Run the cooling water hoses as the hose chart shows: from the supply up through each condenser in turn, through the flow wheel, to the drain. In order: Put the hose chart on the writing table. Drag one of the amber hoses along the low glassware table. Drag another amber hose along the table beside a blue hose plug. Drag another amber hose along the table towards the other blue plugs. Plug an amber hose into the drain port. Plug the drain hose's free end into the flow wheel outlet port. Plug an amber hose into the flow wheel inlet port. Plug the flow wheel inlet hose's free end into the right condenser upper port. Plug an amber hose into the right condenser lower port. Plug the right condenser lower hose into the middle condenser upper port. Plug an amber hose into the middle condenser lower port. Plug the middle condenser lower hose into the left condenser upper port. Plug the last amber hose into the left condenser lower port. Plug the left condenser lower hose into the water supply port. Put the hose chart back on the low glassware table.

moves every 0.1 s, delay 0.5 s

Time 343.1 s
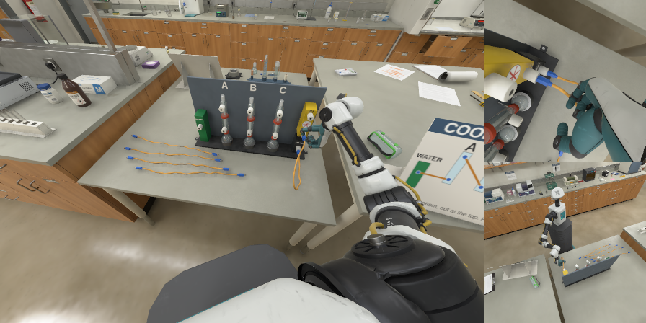C551 R564621384428557539559580492014t517527607i517568607m506543574r490541566l479539559e593600290 E481549

R492512477500505501500
R513526477496510497500
R516528475495511495500
R507520476496508495500
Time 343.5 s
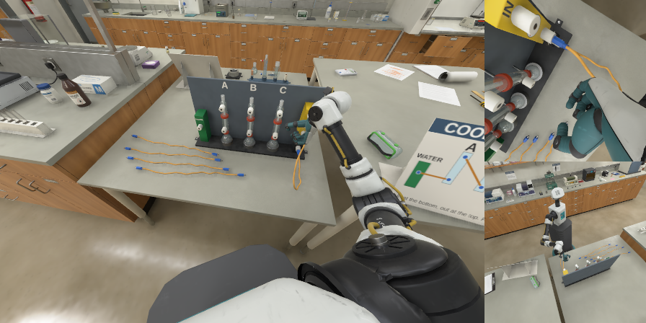C551 R545612380421548537553585504014t517527607i517568607m506543574r490541566l479539560e589604290 E481549

R496509480497505496500
R489500487
R491497494
R496498498500500500500
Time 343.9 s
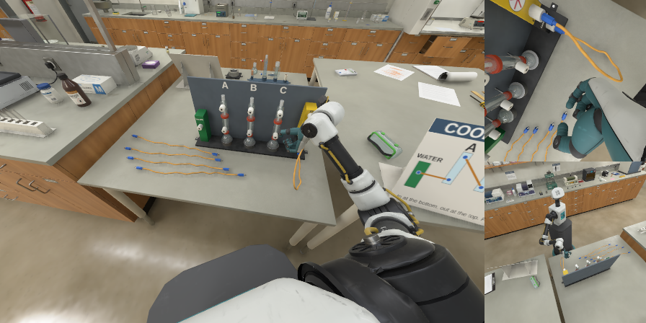C551 R543619371425549544554584498014t517527607i517568607m506543574r490541566l479539560e597604280 E481549

hold
hold
hold
hold
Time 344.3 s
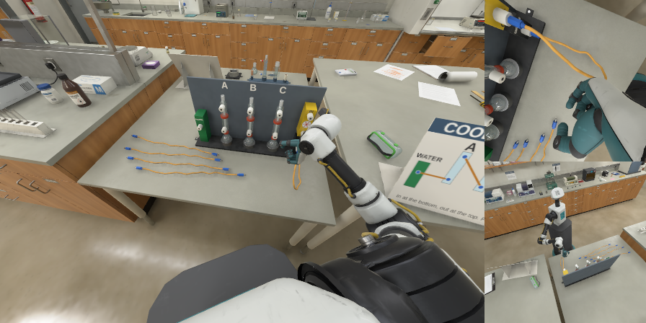C551 R542623364430553547557582492014t517527607i517568607m506543574r490541566l479539560e595607278 E481549

hold
R498499501
hold
R498499500
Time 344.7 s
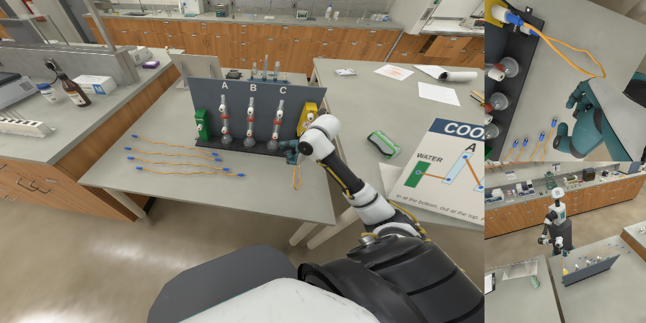C551 R542623364430553547557582492014t517527607i517568607m506543574r490541566l479539560e596607277 E481549

hold
hold
hold
B502502499
B507508497
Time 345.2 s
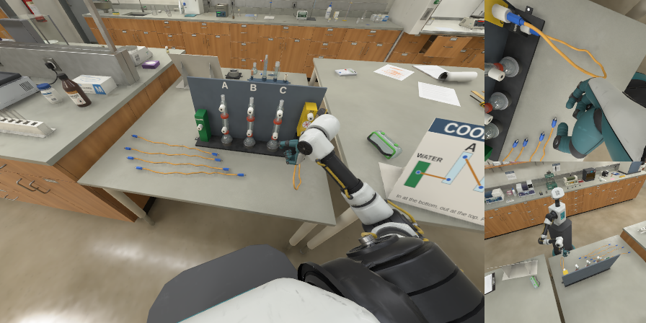C551 R542623364430553547557582492014t517527607i517568607m506543574r490541566l479539560e595608278 E481549

B513515494
B520522490
B526528487
B531534485
B535539483
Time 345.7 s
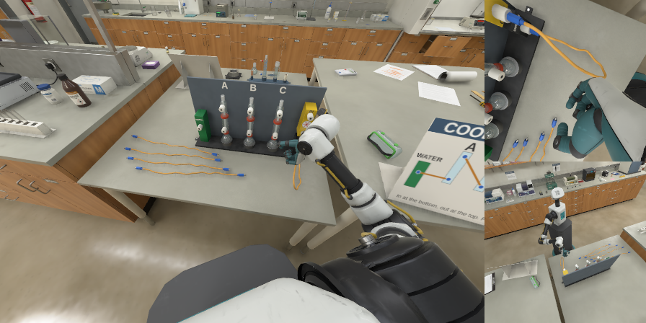C551 R541623364429553547557582492014t517527607i517568607m506543574r490541566l479539560e593608278 E481549

B539543481
B543546480
B545548479
B547550478
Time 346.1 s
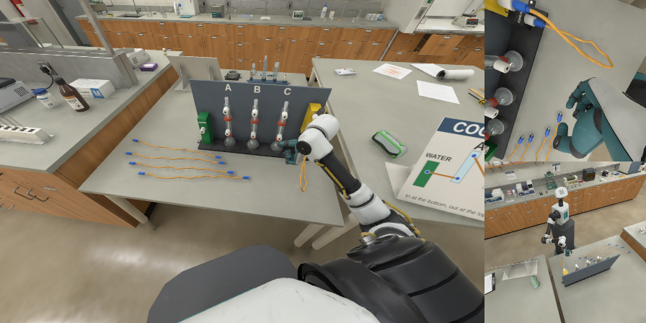C551 R541623364429553547557582492014t517527607i517568607m506543574r490541566l479539560e593609278 E481549

B547551477
B547551477
B546549478
B543546480
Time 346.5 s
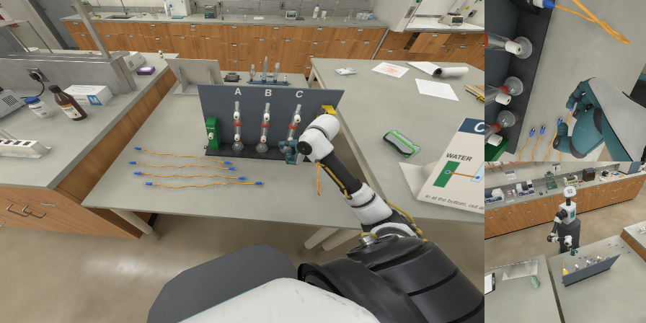C551 R541623364430553547557582492014t517527607i517568607m506543574r490541566l479539560e594608278 E481549

B540543481
B535538483
B530533485
B526528487
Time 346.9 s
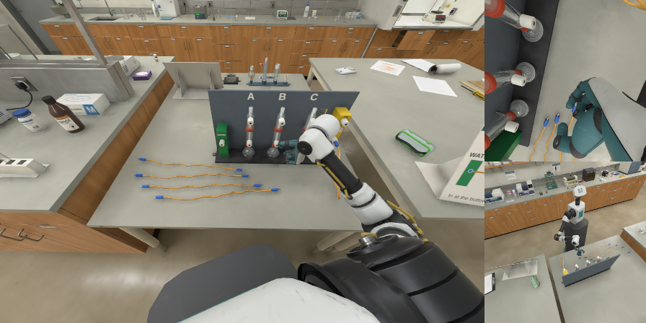C551 R542623364430553547557582492014t517527607i517568607m506543574r490541566l479539560e596608278 E481549

B520522490
B514515493
B507508497
hold
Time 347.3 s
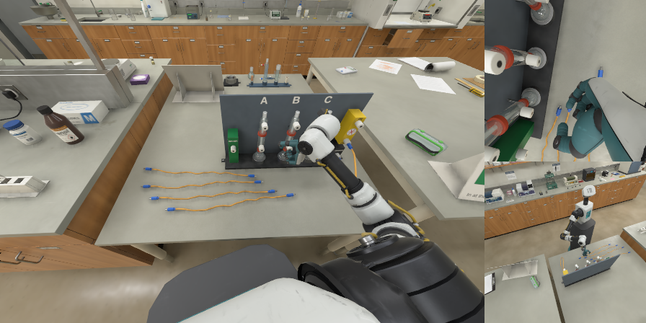C551 R542623364430554547557582492014t517527607i517568607m506543574r490541566l479539560e597607277 E481549

hold
hold
hold
hold
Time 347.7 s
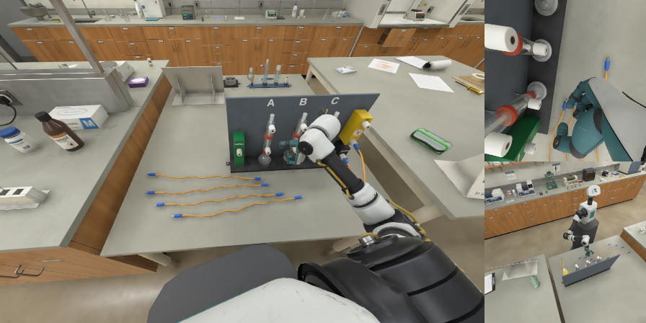C551 R543623364430554547557582492014t517527607i517568607m506543574r490541566l479539560e597607277 E481549

hold
hold
hold
hold
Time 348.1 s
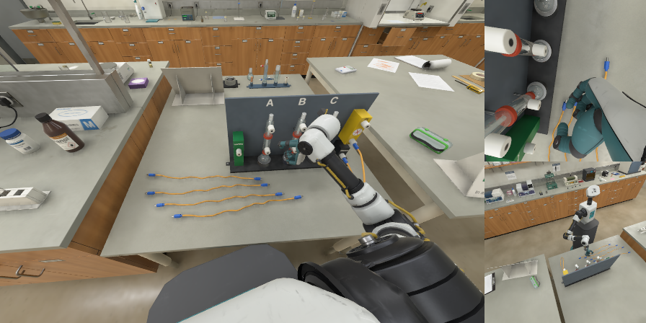C551 R541623364429553547557582492014t517527607i517568607m506543574r490541566l479539560e594608278 E481549

R499496499501498499500
R500496500501495497500
R501504499501491494500
R502515498502489492500
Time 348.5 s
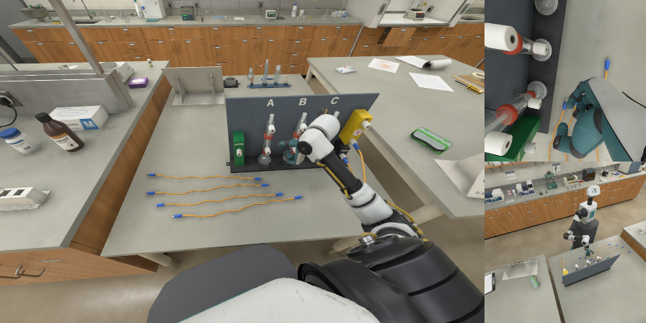C551 R542623364430553547557582492014t517527607i517568607m506543574r490541566l479539560e595608278 E481549

R503525496502486491500
R504531494502485490500
R504533492502484489500
R503532490502484489500
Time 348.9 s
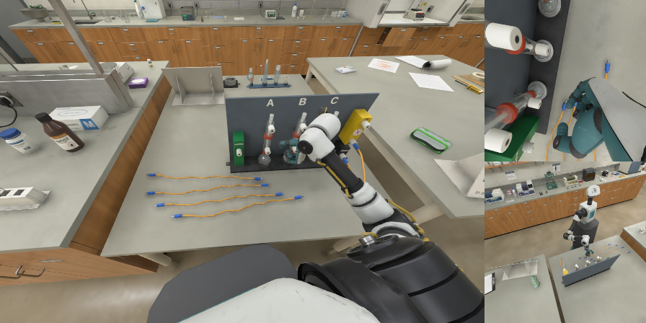C551 R542623364429556542561579497014t517527607i517568607m506543574r490541566l479539560e594608278 E481549

R503531489501484489500
R504529488501485488500
R504527487501484488500
R504524487501484488500
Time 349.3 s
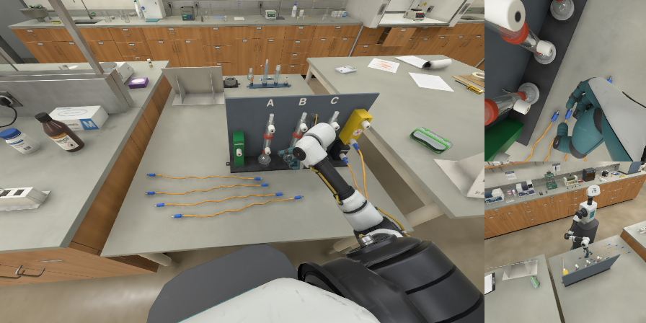C551 R544636361430565529570570513014t517527607i517568607m506543574r490541566l479539560e589615273 E481549

R505521487501484488500
R505518488502485489500
R505516489502485489500
R505513490502485488500
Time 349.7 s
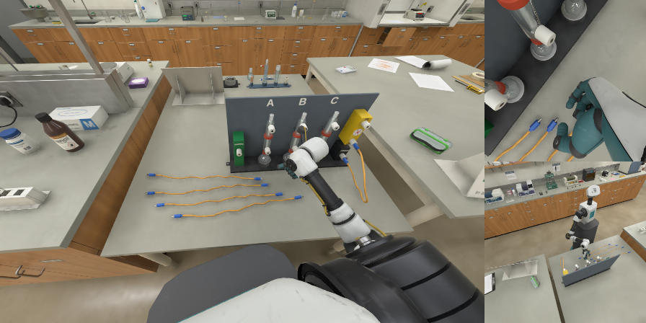C551 R546649356436576514575558531014t517527607i517568607m506543574r490541566l479539560e583622267 E481549

R505510491502485488500
R505508491502484488500
R505506492502484488500
R505504493502485488500
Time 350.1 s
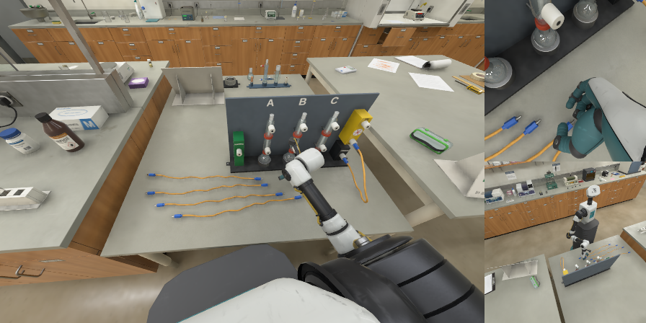C551 R550659350449586501574543552014t517527607i517568607m506543574r490541566l479539560e579625261 E481549

R505503494503485488500
R504502495503485488500
R504501495503485488500
R504500495502485488500
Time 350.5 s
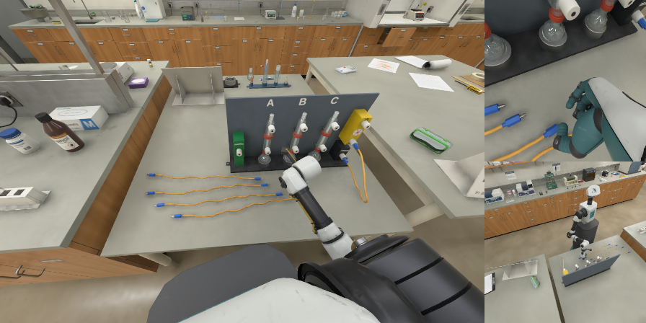C551 R553663347465594494566529569014t517527607i517568607m506543574r490541566l479539560e576628256 E481549

R503499495502485488500
R503499495502485488500
R503499495502485488500
R503499495501485488500
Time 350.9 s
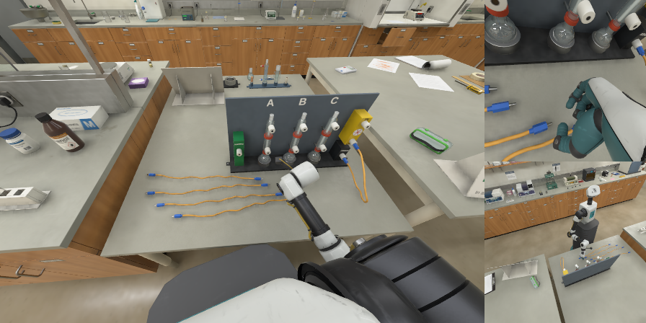C551 R556664345482598492555517582014t517527607i517568607m506543574r490541566l479539560e574629252 E481549

R503499495501485487500
R502499495501485487500
R502498495501486487500
R503498495501486487500
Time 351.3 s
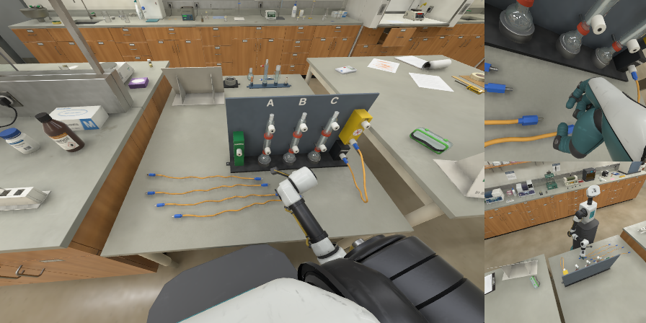C551 R558664343501600493537506593014t517527607i517568607m506543574r490541566l479539560e572630248 E481549

R502499495501486487500
R502499496501486486500
R502499496500487486500
R503500496500487486500
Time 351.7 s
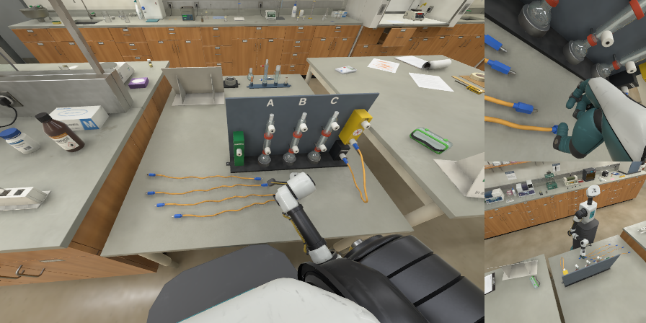C551 R561664341521598497517500598014t517527607i517568607m506543574r490541566l479539560e569631243 E481549

R503501497500488487500
R503504497500489489500
R502507497500492492500
R503508498500495494500
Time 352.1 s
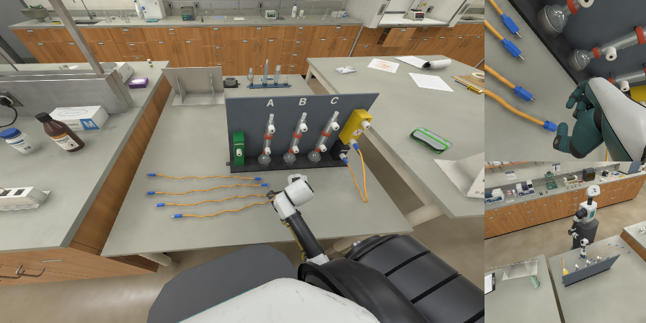C551 R563664339542591504495498600014t517527607i517568607m506543574r490541566l479539560e567632238 E481549

R502505499
hold
hold
hold
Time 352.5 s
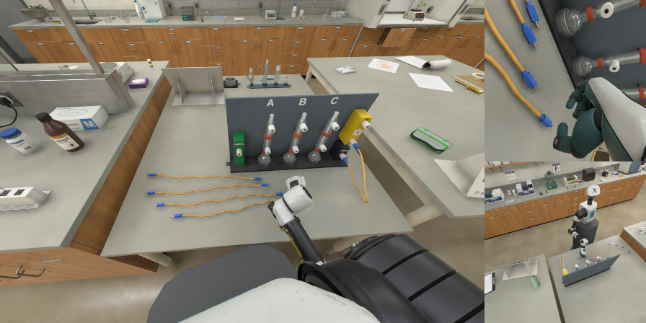C551 R565665339553584511481499598014t517527607i517568607m506543574r490541566l479539560e566632234 E481549

hold
R499499501
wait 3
R502506501500499500500
R504515502
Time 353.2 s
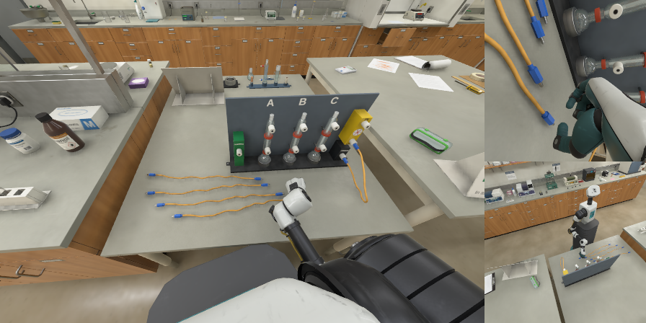C551 R566667338555583512480500598014t517527607i517568607m506543574r490541566l479539560e566631233 E481549

R506522502
R506523502
R505519501
R503512500
R501505500
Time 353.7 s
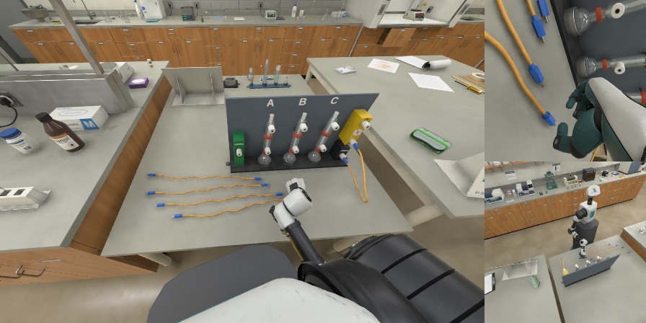C551 R567670339554583512479500598014t517527607i517568607m506543574r490541566l479539560e567631234 E481549

hold
hold
Rt501505500i500496501
hold
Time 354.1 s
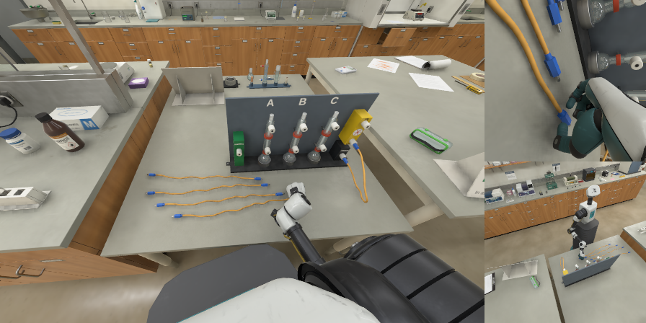C551 R569678339554583512479500598014t517527607i517568607m506543574r490541566l479539560e568631234 E481549

Ri501495500
Ri501495500
Ri501495500
Rt500501500i500495500
Rt500502500i500495500
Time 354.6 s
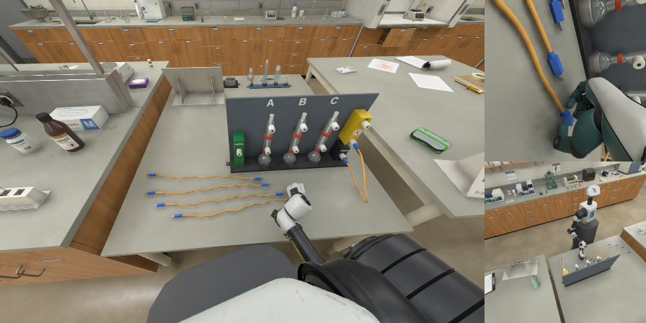C551 R569679340554583512479499598012t517528606i517567608m506543574r490541566l479539560e568631234 E481549

Rt500499500i500499500
Rt501506496i501493496m500500498r500500499l500500499
Rt502514492i503486492m500500497r500500497l500500497
R499500499t503520489i504482488m500500497l501500497
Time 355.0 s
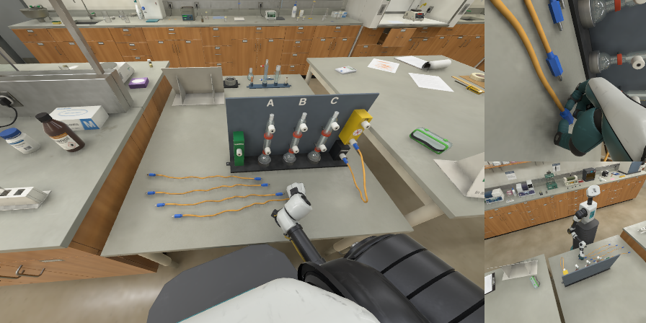C551 R569679340554583513479499598006t517532606i518562608m506543574r490541566l479539560e568631234 E481549

R499495500m500500497r500500497
R499489500t502519490i503481489m500500497r500500497l501501498
R499481500t501518491i503483491m500500497l501500498
R499476500t500513493i502487494m500500497r500500497l500500498
R499477500t500509495i501491496m500500497r500500497l500500498
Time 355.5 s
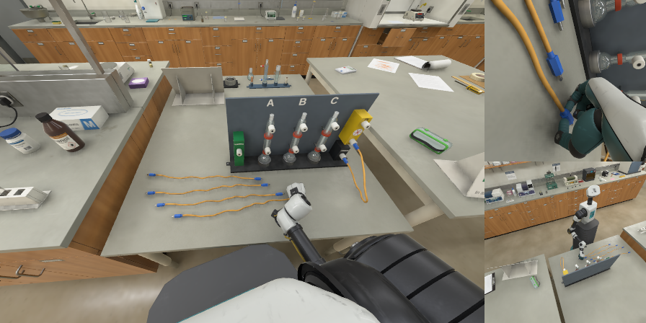C551 R569679340554583512479499598003t518534605i519560607m506543572r490541564l478539558e568631234 E481549

R499482500t500508496i502492496m500500497l500500498
R499490500m500500497r500501497l500501498
Rm500500497l500501498
R499498500
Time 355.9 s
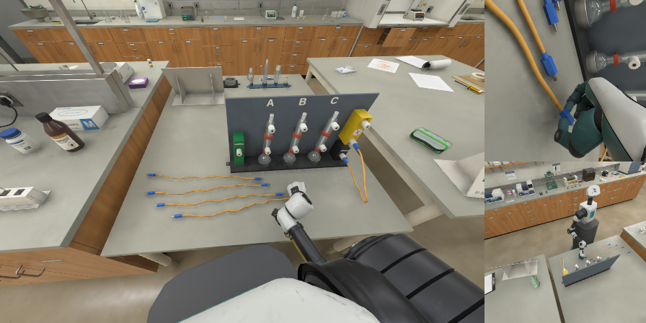C551 R569674339554583512479500598002t519534606i519559607m506543568r490540561l479540555e570630234 E481549

Rt500509495m500501499r499501499l500501499
hold
B500499495
Rm500501499r500501499 B499495482
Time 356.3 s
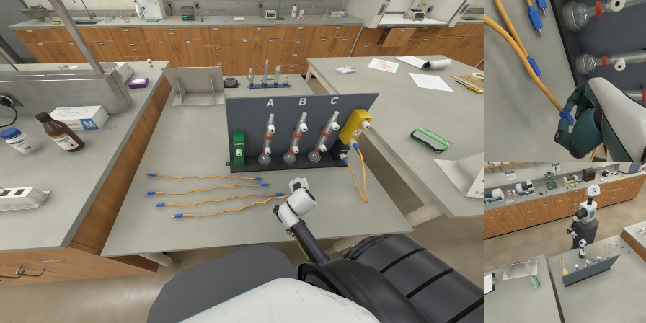C551 R569668339554583512479500598003t518533606i519559607m506543565r490541558l479540553e571630234 E481549

B498490465
B497485450
B497483442
B497483440
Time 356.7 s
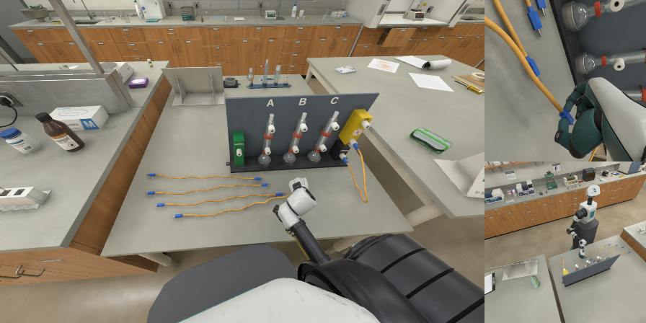C551 R569668339554583512479500598003t518533606i519559607m506544563r490542557l478541551e572630234 E481549

B497485446
B498488459
B499493477
hold
